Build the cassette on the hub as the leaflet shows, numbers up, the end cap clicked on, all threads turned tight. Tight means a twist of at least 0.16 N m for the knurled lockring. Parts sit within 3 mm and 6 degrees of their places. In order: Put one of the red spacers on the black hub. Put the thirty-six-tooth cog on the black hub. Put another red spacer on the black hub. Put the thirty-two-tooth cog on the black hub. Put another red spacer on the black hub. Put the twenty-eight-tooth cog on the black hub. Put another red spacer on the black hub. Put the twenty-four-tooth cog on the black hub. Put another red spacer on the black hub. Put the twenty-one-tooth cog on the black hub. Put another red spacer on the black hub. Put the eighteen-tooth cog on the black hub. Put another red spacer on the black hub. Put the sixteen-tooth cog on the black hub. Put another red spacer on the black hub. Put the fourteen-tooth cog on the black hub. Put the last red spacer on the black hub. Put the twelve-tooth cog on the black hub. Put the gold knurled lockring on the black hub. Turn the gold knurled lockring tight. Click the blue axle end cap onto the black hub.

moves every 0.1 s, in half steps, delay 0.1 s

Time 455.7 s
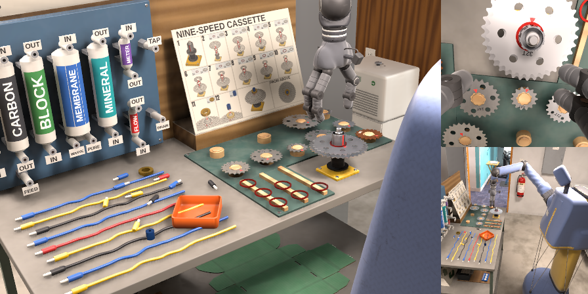C524 R565633607500600500419500441094t500442677i515558679m485558678e667535575

R482510599502494501500e446492518
R480518599e443498521
R481526597504494499500e438502522
R481532595504494499500e436508523
R482538593504494501500e433514524
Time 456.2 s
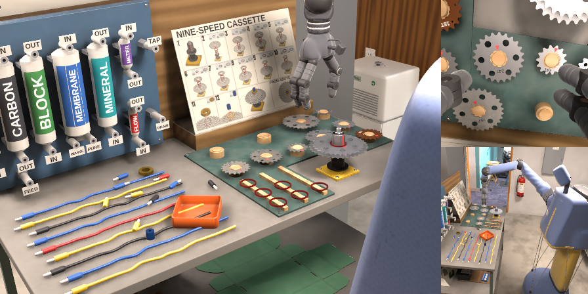C524 R560636634500600499422499437095t500441677i515558679m485558678e652531580

R482542593504494501500e431520526
R484544587e429522525
R484544579504496501500e431530524
R486540567504496501500e443546525
R491536552e456550524
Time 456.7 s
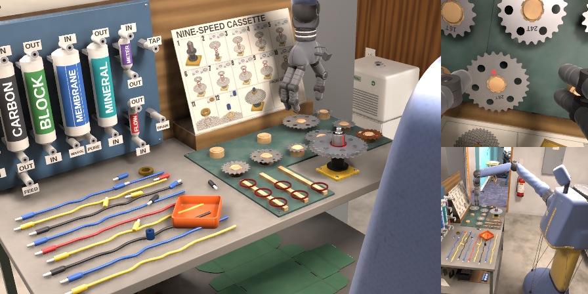C524 R555647658500600499425499434095t500441677i515558679m485558678e633535585

R493530535504498501500e467536517
R496524520e477526511
R498514506
R500504500
hold
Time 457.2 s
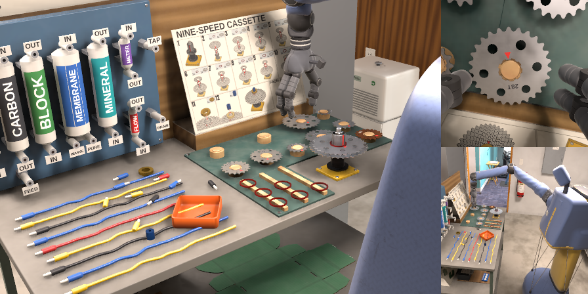C524 R554655668500600500426500432095t500441677i515558679m485558678e626542589

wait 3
R501496496
hold
R501494496
hold
R501496496
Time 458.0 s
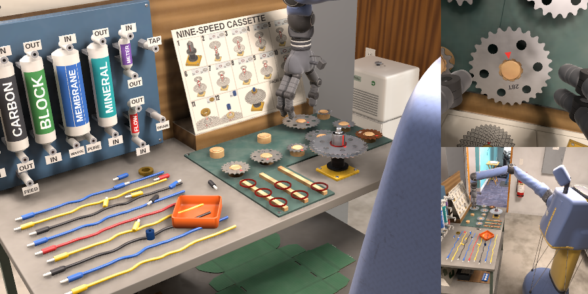C524 R554655668500600500426500432095t500441677i515558679m485558678e627542589

hold
R501498496
R501506498
R502518501e491528510
R502530501e493546515
R502534501
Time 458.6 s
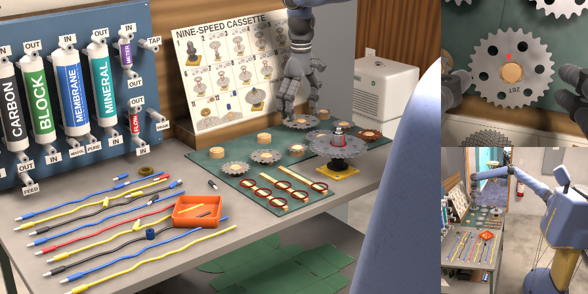C524 R554658668500600500426500433095t500441677i515558679m485558678e627544589

R501528498
R499516496
hold
hold
Ri500500499
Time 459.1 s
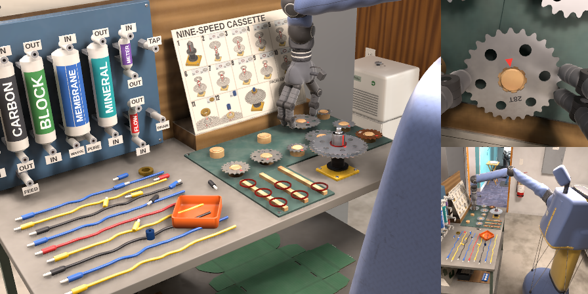C524 R554663668500600500426500432095t500440677i515558679m485558678e628549590

R501500498t500501500
Rt500505500i500497500m500496500
Ri500495500
hold
Rt500504500i500495500m500495500
Rt500504500i500495500
Ri500495500m500495500
Rt500498500i500495500m500495500
Ri500495500m500495500
Ri500495500m500495500
Rm500495500
Rt500508500i500495500m500495500
Rt500517500i500489500m500490500
Rt500524498i500484499m500485499
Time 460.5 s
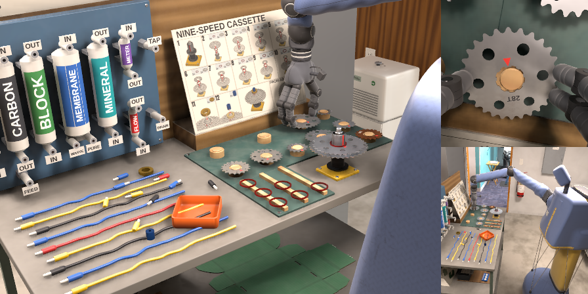C524 R554663668499600500426500432086t500443676i515551678m485551678e628549590

Rt500522498
Rt500522497i500482498m500483498
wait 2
R501488496
R502476494
R502458486
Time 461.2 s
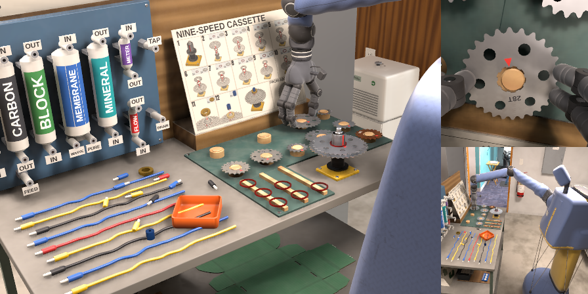C524 R554662668500600500426500432084t500445677i515552678m485552678e628549590

R502444473500502500500
R507436454500506500500
R511436436500510500500
R514440418499512497500e552478483
R516444408498512499500e554480482
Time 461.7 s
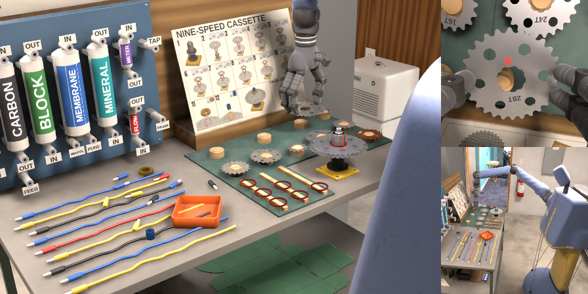C524 R556649658499600501423500436084t500445677i515552678m485552678e637544588

R516448400498514499500
R519454399498516499500
R517458396496516499500e552494483
R517464396496514499500e545480479
R516466394496514499500e542474476
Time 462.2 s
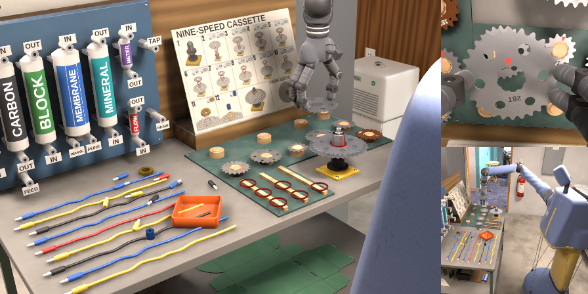C524 R560637632499600501415500447084t500445677i515552678m485552678e655541582

R519470392498516499500e542480476
R519476391498516499500e542484476
R519484391496514499500e539488479
R518494394496512499500e535498484
R514504406496510499500e529506489
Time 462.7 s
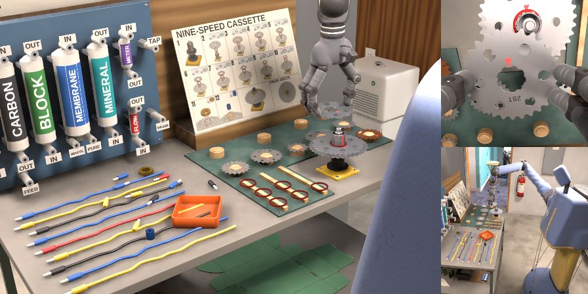C524 R565632605500600501409500459084t500445677i515552678m485552678e667535575

R512522430496508499500e520516496
R509534454e512522502
R503534478498502499500e504520506
R499526489e503516505
R499512496
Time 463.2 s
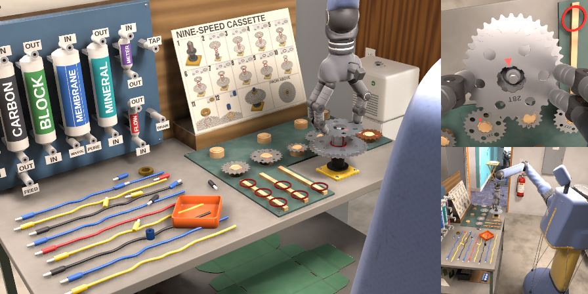C524 R567639592500600501407500463084t500445677i515552678m485552678e672538574

R501506496
hold
hold
hold
R499496497
R497496497
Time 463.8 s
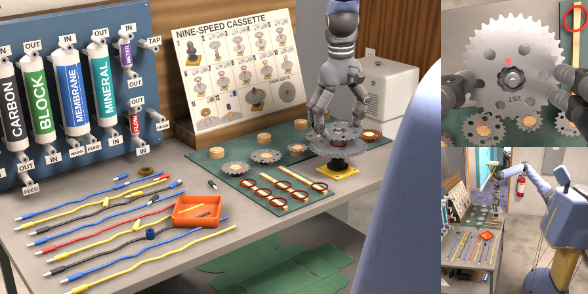C524 R567641592500600500407500463084t500445677i515552678m485552678e672539574

R497500497
R499502497
R499504497
R499502496
R499504496
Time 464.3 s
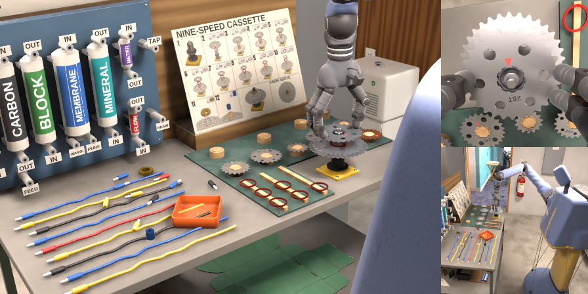C524 R567642592500600500407500463084t500445677i515552678m485552678e671539575

R501504498
R501506498
R499506497
R499506496
R501508496
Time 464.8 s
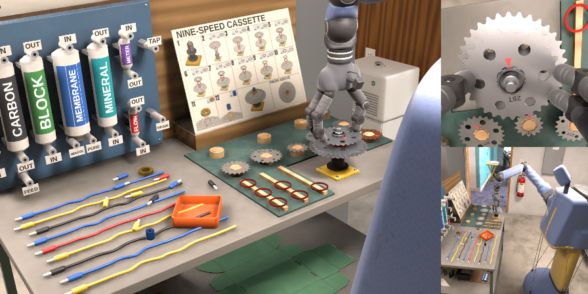C524 R567644592500600500407500463084t500445677i515552678m485552678e671540575

R501506498
R501506498
R499506496
R499506496
R501506498
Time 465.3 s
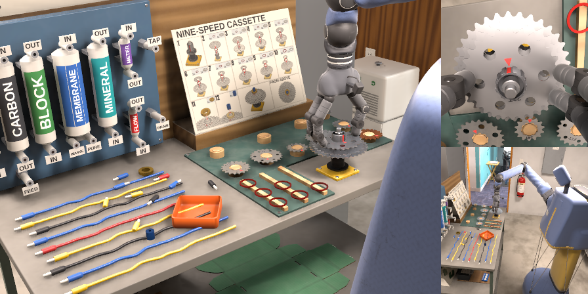C524 R567647592500600500407500463084t500445677i515552678m485552678e671541576

R501506498
R501504496
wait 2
Rt500517499i500486499m500487499
Rt500506500i500495500m500496500
Rt500499500i500501500m500501500
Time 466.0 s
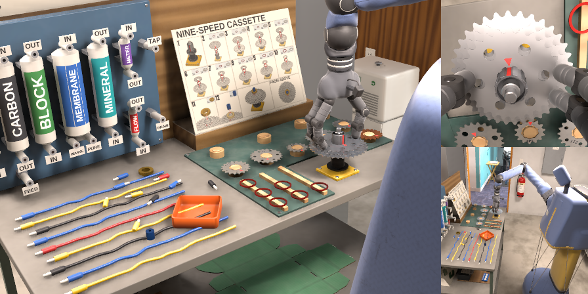C524 R567649592500600500407500463084t500445677i515552678m485552678e671542576

Rt500497500i500502500m500502500
Rt500496500i500504500m500504500
Rt500495500i500505500m500505500
Rt500494500i500508500m500507500
Rt500495500i500507500m500507500
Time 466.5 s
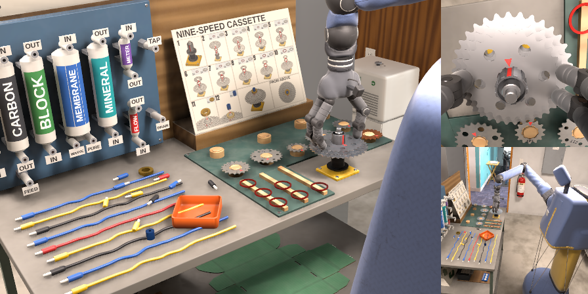C524 R567648592500600500407500463092t500441677i515556678m485556678e671542576

R499498497t500496500i500504500m500506500
Rt500497500i500501500m500502500
R499496497i500499500m500499500
R501488498t500499500m500498500
R501478498e506494496
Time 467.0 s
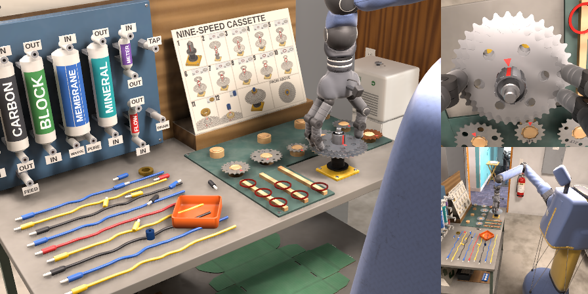C524 R567648592500600500407500463102t500436677i515560678m485561678e671542576

R499466497t500502500e506488494
R499460496t500503500e504488493
R499472496
R501486498
hold
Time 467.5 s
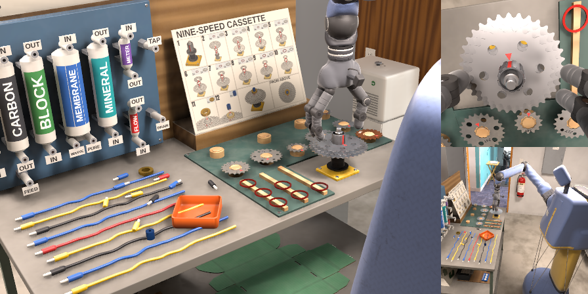C524 R567642592500600500407500463099t500439677i515560678m485560678e672539574

hold
R495480496t500503500i500496500m500496500
R489464494t500511500i500488500m500488500
R468460487i500488500m500488500
R446470480t500509500i500488497m500488497
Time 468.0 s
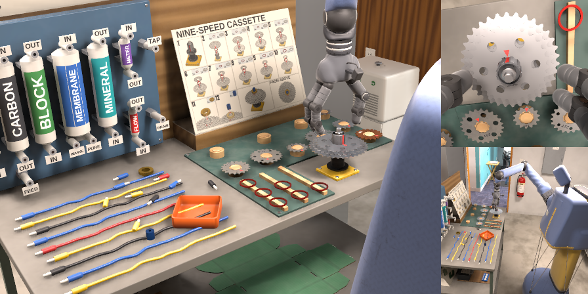C524 R565637591500600500407500463086t500445677i515554678m485553678e671537574

R420486474t500507497i500488489m500488489e426454513
R406500471t500510489i500488484m500488484e410456517
R401514467t500511485i500489485m500489485e403468519
R403522468t500512485i500496492m500496492e405482519
R405528469t500509491i500496497m500496497e405490519
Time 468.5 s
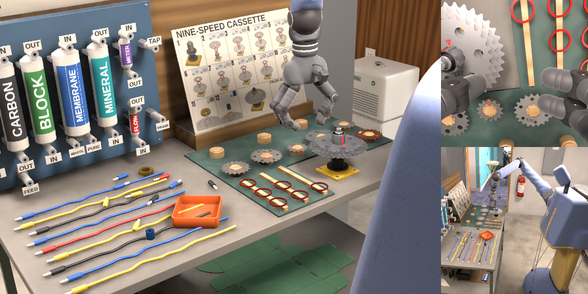C524 R543637585501600501407501463051t500460665i515534662m485534662e649525578

R405534469t500505500i500501500m500501500e403496519
R407542469t500501507i500495498m500495498e404504517
R411546471t500495505i500498500m500498500e408514516
R418550473t500499497i500498499m500499499e415520516
R432552477t500505493i500495498m500495498
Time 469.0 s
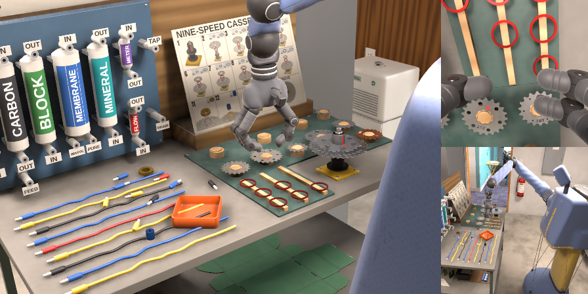C524 R518648578501600500407501463044t500465665i515531660m485531660e621523582

R451550484t500502495i500500501m500500501e453544520
R468546489t500504497i500497500m500497500e473560525
R483536494t500499500i500502501m500502501e489550520
R493524496499500502500
R499510496
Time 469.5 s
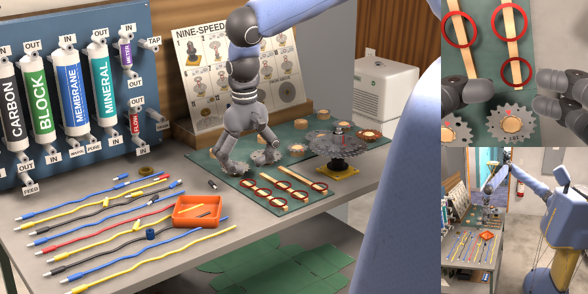C524 R508660575501600500407501463039t500468658i515529660m485530660e607532586

hold
hold
R501510496
R501522496
R501532498
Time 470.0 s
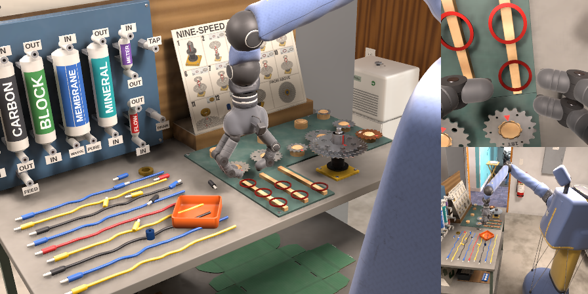C524 R508663574500600500407500463041t500468659i515531660m485531660e607534586

R499532497
R499528496
R501516496e501528509
R501506498
hold
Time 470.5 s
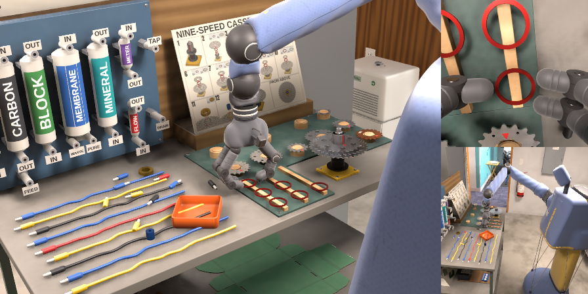C524 R508670575500600500407500463041t500468659i515531660m485531660e606539588

hold
hold
Rt500510500i500492500m500492500
Rt500502500i500499500m500499500
Rt500503499i500498500m500498500
Rt500498500i500495500
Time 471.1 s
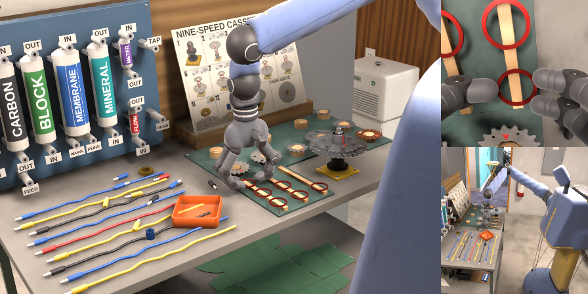C524 R508670575500600500407500463033t500472659i515527660m485528660e606540589

Rt500498500i500495500
Ri500495500
Rt500501500i500501500m500499500
Rt500504499i500500499m500498499
Rt500503499
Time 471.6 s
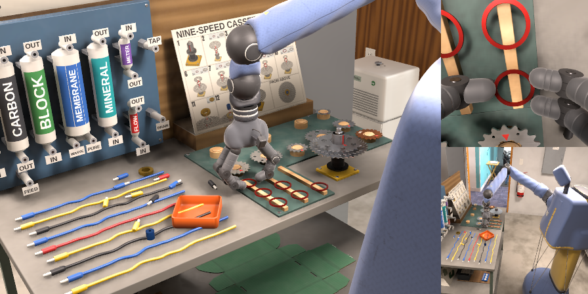C524 R508670575500600500407500463033t500470659i515524660m485528660e606540589

Rt500503499i500498499
Rm500498500
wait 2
R501486496t500503500i500498500m500498500
R503474497t500503499
R506458500i500497499m500497499
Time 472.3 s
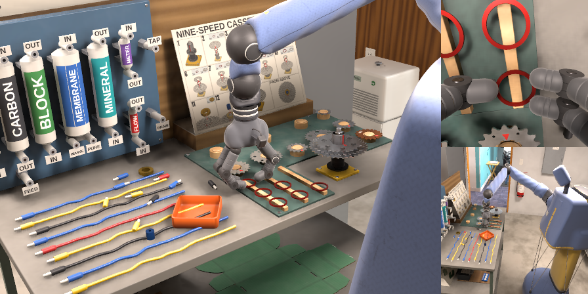C524 R508670575500600500407500463030t500472658i515524660m485526660e606540588

R516448503
R535438509
R553432513e568474491
R570432519e584476488
R580436520e592488488
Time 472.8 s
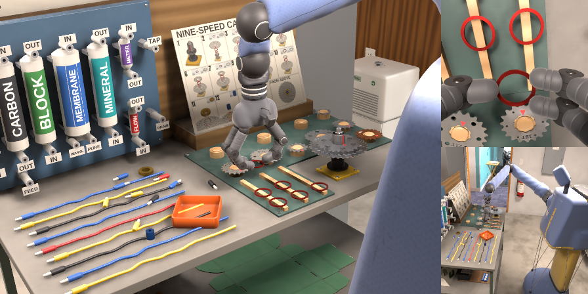C524 R515656577500600500407500463030t500473659i515523660m485526660e618535587

R587444524e597498488
R591448526e600502485
R593454524e601510483
R597460526e601520483
R598466528e599528482
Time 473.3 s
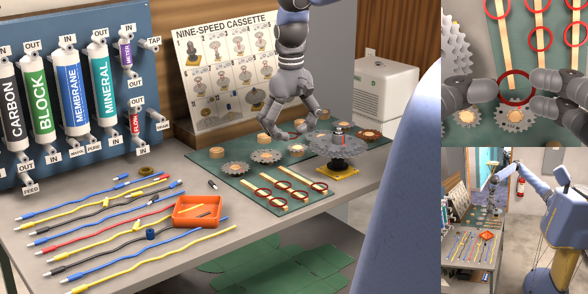C524 R538642583499600500407499463030t500473659i515523660m485526660e645533582

R598476528e595536481
R595490525e588528476
R585504522e574518474
R560522516e550516483
R534536507
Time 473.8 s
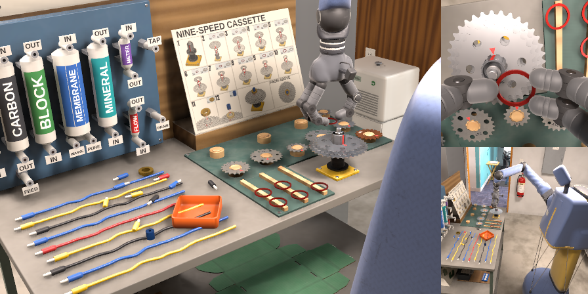C524 R563638591499600499407499463030t500473659i515523660m485526660e670540576

R512536502
R504526499
R501512498
hold
hold
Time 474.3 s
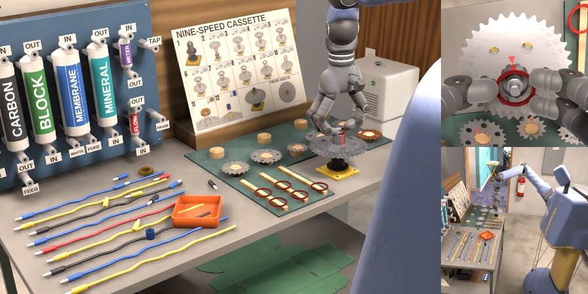C524 R568646592500600500407500463030t500473659i515523660m485526660e672544576

hold
R501498496
hold
R501500496
R501502496
R501504496
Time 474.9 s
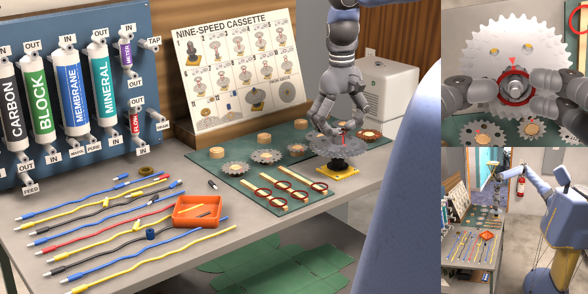C524 R568646592500600500407500463030t500473659i515523660m485526660e673544576

R499504496
R499506497
R501506498
R501508498
R501508496
